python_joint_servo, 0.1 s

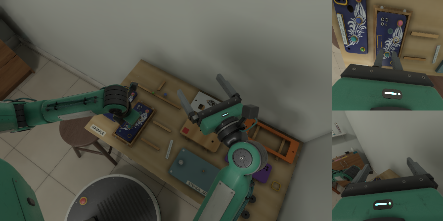R joints 27 0 -24 98 77 -62 132, 587 117 347, 14 99 -7, 99 -15 -4, 110. L joints -4 29 -19 122 25 -104 -128, 392 262 54, 5 1 -100, 37 -93 1, 25. Torso joints 771. Base. Camera 365 -61 804, 21 34 -91, 84 -55 -1
right.servo_j([0.468, -0.006, -0.419, 1.713, 1.342, -1.087, 2.303])
right.gripper.move(0.110)
left.servo_j([-0.066, 0.502, -0.330, 2.134, 0.428, -1.820, -2.234])
left.gripper.move(0.025)
torso.move(0.771)
base.move(0.000, 0.000, 0.000)

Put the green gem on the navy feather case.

right.servo_j([0.465, -0.006, -0.419, 1.712, 1.342, -1.086, 2.301])
left.servo_j([-0.021, 0.532, -0.323, 2.132, 0.368, -1.759, -2.237])
torso.move(0.772)
